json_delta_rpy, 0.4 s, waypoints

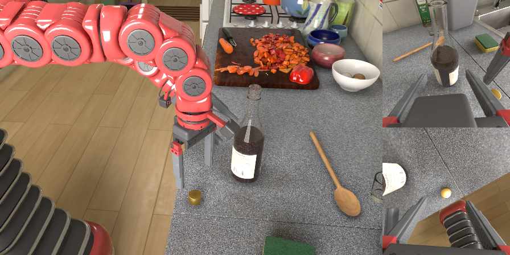R 688 -212 97, 0 0 -100, -60 -80 0, 80. L 747 -92 124, 76 -31 -57, -38 -93 0, 80. Camera 744 -733 616, -9 79 -61, 99 11 -1

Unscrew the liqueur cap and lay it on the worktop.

{"right": {"position": {"x": 0.6, "y": 0.5, "z": -0.6}, "rotation": {"roll": 0.0, "pitch": 0.1, "yaw": 0.0}}, "left": {"position": {"x": -10.9, "y": 5.6, "z": 16.8}, "rotation": {"roll": 0.2, "pitch": -0.1, "yaw": 0.1}}}
